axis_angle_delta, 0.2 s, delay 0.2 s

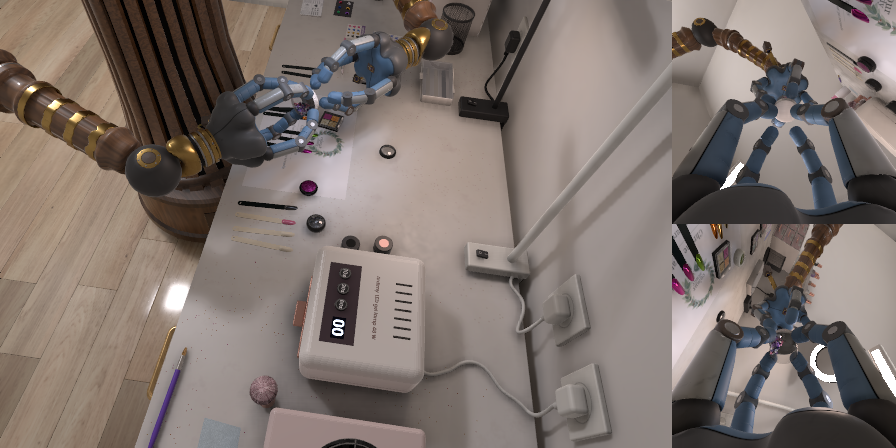R 634 -12 907, 0 100 0, 33 0 94, 36, tips 0 -29 177, 28 0 177, -1 27 177, -28 0 177. L 632 48 909, 0 -100 0, 10 0 -99, 32, tips 0 26 179, 26 0 179, 0 -26 178, -26 0 179. Camera 1131 -360 1442, -40 38 -84, 61 79 7

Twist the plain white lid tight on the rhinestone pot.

right position: 0.0 0.0 0.0; gripper: 4.0; thumb: 0.0 -0.1 0.1; index: 0.2 0.0 0.1; middle: 0.1 0.3 0.1; ring: -0.1 0.0 0.0
left position: 0.0 0.0 0.0; gripper: 3.3; thumb: 0.0 0.0 0.0; index: 0.1 0.0 0.0; middle: 0.0 -0.1 0.0; ring: -0.1 0.0 0.0
